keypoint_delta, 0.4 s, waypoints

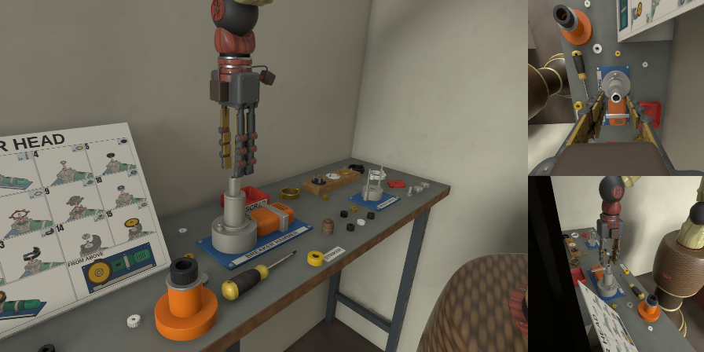R -53 217 637, 0 100 0, -68 0 74, 44. Camera 411, 1 36 93, 100 -3 0

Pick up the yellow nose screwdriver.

R510498456502501500499501498
